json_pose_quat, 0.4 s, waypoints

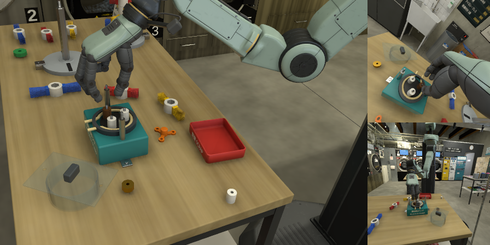R 697 -217 132, 4 0 -100, 100 5 4, 29, tips 19 32 149, 30 80 150, 9 80 150, -13 48 79. Camera 837 472 567, -35 -72 -59, -92 39 8
{"arm": {"position": [0.697, -0.217, 0.132], "rotation": [0.015, 0.690, 0.723, 0.015], "gripper": 0.029, "thumb": [0.019, 0.032, 0.149], "index": [0.030, 0.080, 0.150], "middle": [0.009, 0.080, 0.150], "ring": [-0.013, 0.048, 0.079]}}

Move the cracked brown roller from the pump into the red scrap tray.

{"arm": {"position": [0.700, -0.218, 0.088], "rotation": [0.016, 0.676, 0.736, 0.016]}}
